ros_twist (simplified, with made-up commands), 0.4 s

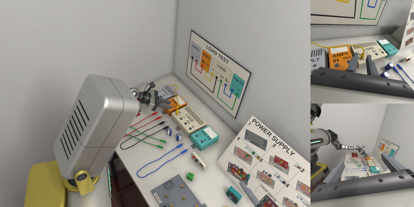R 424 -140 1271, -17 98 -7, 90 18 40, 110. L 439 518 962, 89 -16 -42, -18 -98 0, 24. Base. Camera 173 -401 1961, 14 68 -72, 98 -20 0

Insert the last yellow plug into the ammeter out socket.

right_twist: {linear: {x: 0.000, y: 0.000, z: 0.000}, angular: {x: 0.00, y: 0.00, z: 0.00}}
right_gripper: {position: 0.110}
left_twist: {linear: {x: -0.151, y: 0.129, z: 0.148}, angular: {x: -0.06, y: 0.39, z: 0.37}}
left_gripper: {position: 0.034}
cmd_vel: {linear: {x: 0.000, y: 0.000}, angular: {z: 0.000}}
